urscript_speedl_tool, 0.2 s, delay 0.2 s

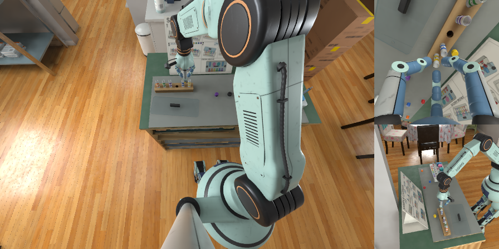R -11 540 493, 1 100 0, -2 0 100, 22, tips 0 -19 146, 16 9 146, -17 10 146. Base. Camera 1493, 0 93 36, 100 0 0

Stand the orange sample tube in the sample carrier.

speedl(in_tool([0.237, 0.029, 0.002, -0.04, -0.03, -0.31]), a=5)
rq_move(216)
set_thumb([0.000, 0.000, 0.000])
set_index([0.000, 0.000, 0.000])
set_middle([0.000, 0.000, 0.000])
set_base([0.000, 0.000, 0.00])
